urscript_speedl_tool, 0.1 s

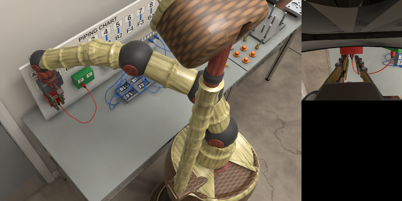R -387 1119 744, 0 100 0, 72 0 70, 22. Base. Camera 1287, 2 83 56, 100 -2 0

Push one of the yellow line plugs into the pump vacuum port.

speedl(in_tool([-0.079, -0.007, -0.122, 0.00, 0.00, 0.00]), a=5)
rq_move(211)
set_base([0.000, 0.000, 0.00])
